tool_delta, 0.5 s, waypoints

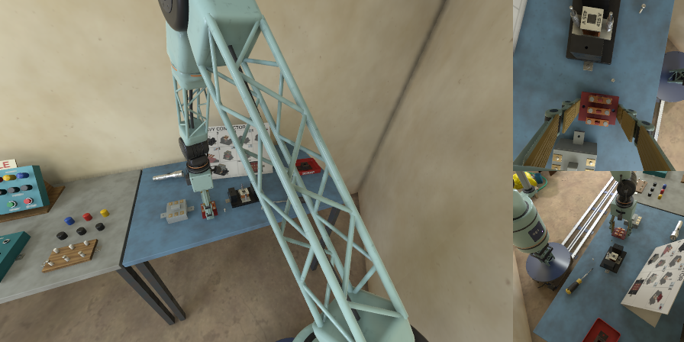R -229 691 605, 0 100 0, 33 0 -94, 89. Base. Head -20 38. Camera 725, 0 61 79, 100 0 0

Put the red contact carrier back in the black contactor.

R570482440500500500490 B500500500
